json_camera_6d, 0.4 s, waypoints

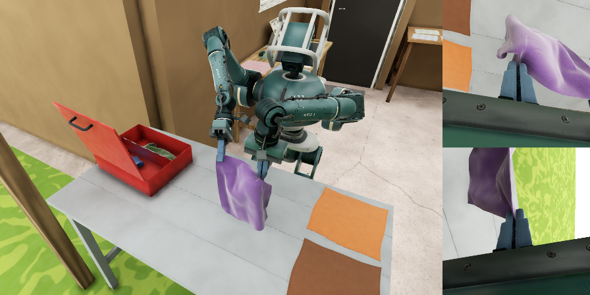R -2 38 872, -8 97 -24, -26 -25 -93, 2. L 125 76 782, 1 79 61, -87 -30 40, 3. Base. Camera 833, -2 -80 -60
{"right": {"position": [-0.002, 0.038, 0.872], "rotation": [0.963, 0.018, -0.269, -0.256, -0.253, -0.933], "gripper": 0.002}, "left": {"position": [0.125, 0.076, 0.782], "rotation": [-0.498, 0.534, -0.683, -0.867, -0.298, 0.399], "gripper": 0.003}, "base": [0.000, 0.000, 0.000]}

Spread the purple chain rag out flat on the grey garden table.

{"right": {"position": [-0.013, 0.029, 0.860], "rotation": [0.976, 0.118, -0.181, -0.151, -0.231, -0.961], "gripper": 0.000}, "left": {"position": [0.123, 0.083, 0.780], "rotation": [-0.540, 0.513, -0.667, -0.842, -0.324, 0.432], "gripper": 0.003}, "base": [0.000, 0.000, 0.000]}
